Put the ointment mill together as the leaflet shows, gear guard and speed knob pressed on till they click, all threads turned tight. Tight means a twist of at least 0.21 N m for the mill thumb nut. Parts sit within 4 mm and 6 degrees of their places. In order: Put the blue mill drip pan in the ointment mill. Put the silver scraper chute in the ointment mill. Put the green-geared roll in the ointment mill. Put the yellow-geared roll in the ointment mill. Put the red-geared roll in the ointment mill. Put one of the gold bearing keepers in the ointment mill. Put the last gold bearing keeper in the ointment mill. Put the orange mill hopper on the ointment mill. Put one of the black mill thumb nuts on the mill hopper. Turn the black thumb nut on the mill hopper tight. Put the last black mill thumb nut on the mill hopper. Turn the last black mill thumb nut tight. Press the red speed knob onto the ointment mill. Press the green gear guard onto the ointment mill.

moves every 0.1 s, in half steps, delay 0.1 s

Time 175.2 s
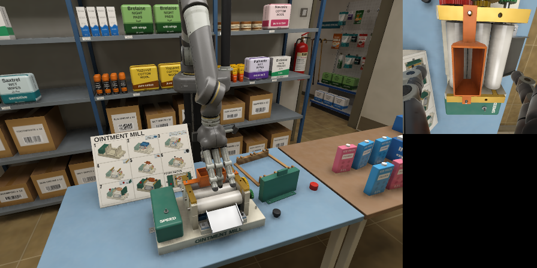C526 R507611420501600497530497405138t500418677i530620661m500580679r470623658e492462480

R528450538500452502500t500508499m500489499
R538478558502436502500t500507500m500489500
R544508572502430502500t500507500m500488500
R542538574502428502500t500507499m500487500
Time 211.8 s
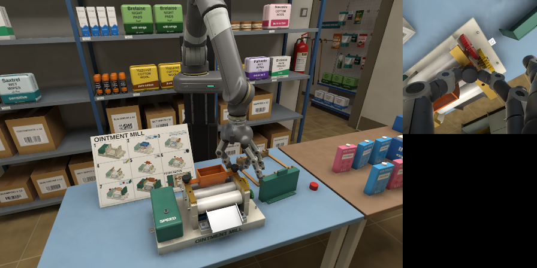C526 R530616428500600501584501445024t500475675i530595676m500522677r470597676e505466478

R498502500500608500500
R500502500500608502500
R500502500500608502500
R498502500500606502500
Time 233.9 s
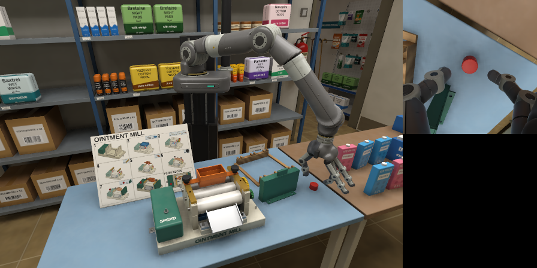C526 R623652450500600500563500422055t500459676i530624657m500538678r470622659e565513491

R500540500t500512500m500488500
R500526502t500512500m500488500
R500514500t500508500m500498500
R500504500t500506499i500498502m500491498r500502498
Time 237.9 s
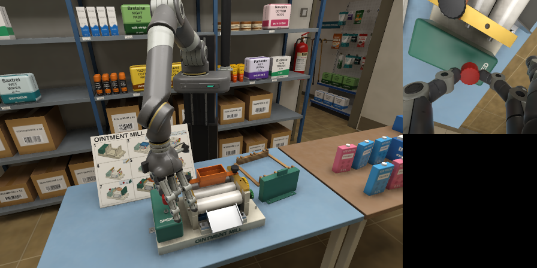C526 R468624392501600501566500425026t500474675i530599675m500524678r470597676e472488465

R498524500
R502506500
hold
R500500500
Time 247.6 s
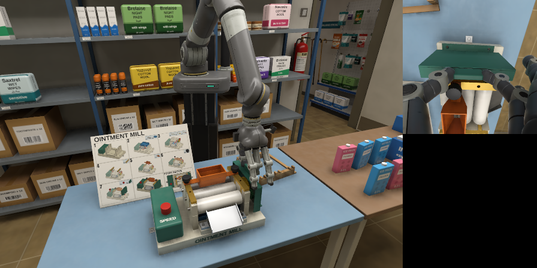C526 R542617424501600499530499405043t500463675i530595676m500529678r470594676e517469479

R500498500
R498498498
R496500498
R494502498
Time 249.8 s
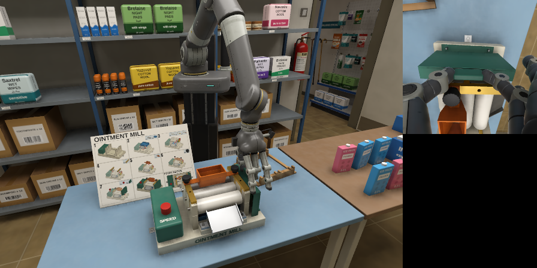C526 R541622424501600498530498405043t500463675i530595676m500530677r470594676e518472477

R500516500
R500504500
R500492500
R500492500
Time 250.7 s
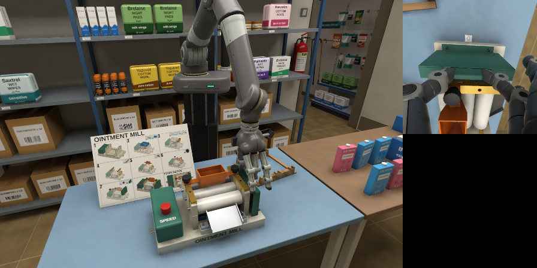C526 R541622424501600498530498405043t500462675i530595676m500529678r470594676e517471477

R500500500t500499500m500501500
Rt500498500m500502500
R500498500t500498500m500503500
R500494500t500497500m500504500
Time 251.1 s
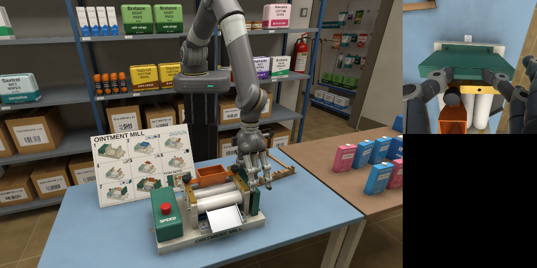C526 R541621424501600498530498405048t500460676i530595676m500531678r470594676e517471477

R500484500t500494500i500515492m500509500r500514493
R498456502t500494500i500517491r500517491
R498426502t500498500i500520487r500520488
R498410504t500502500i500515489r500517488
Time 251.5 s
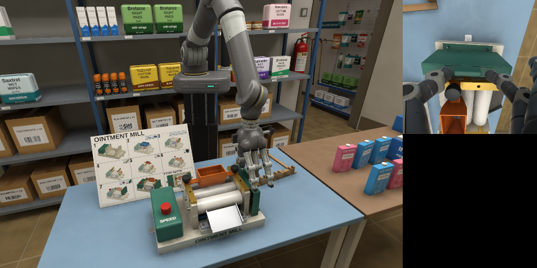C526 R541614424501600498530497405061t500455676i530609669m500539678r470608669e516465482

R500408506502500502500i500512491r500513491
R506422512504500502500i500508494r500508494
R512440520
R514454526i500501499r500501499
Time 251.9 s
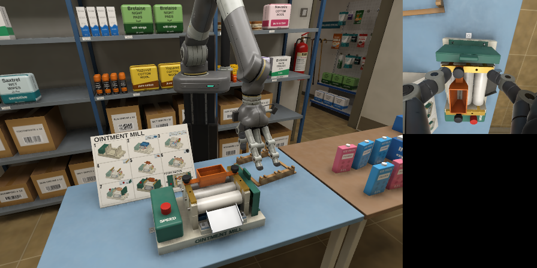C526 R542596426501600498530498405060t500457676i530624658m500540678r470624658e513455491

R514466526502500502500
R510482516i500501499
R504494504i500502498
hold
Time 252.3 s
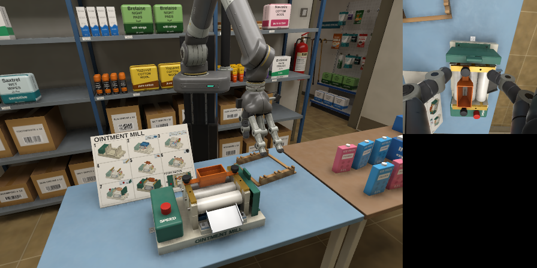C526 R544589430500600499530499405060t500457676i530623659m500540678r470624657e514452495

hold
hold
Ri500503497
hold
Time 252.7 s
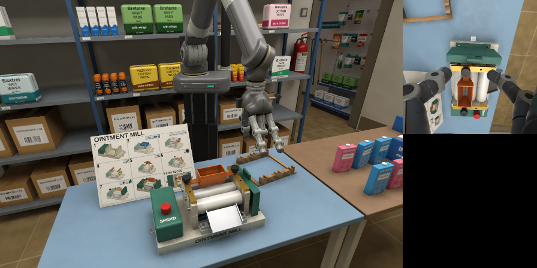C526 R544589430500600499530499405060t500457676i530623659m500540678r470624657e514452495

hold
hold
hold
hold
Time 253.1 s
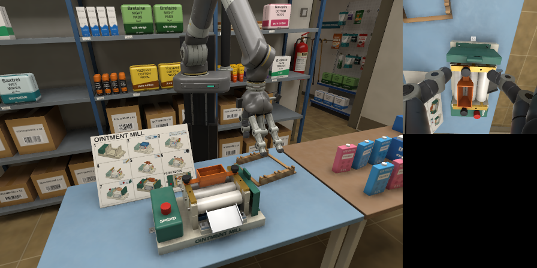C526 R544589430500600499530499405060t500457676i530622659m500540678r470624657e514452495

hold
hold
hold
hold
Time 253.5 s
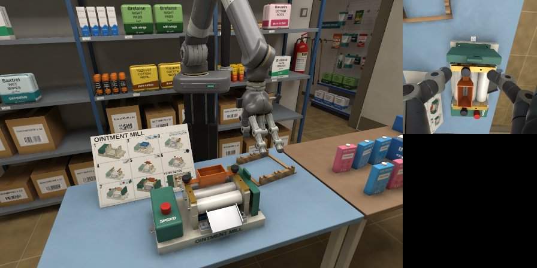C526 R544589430500600499530499405060t500457676i530622659m500540678r470624657e514452495

done
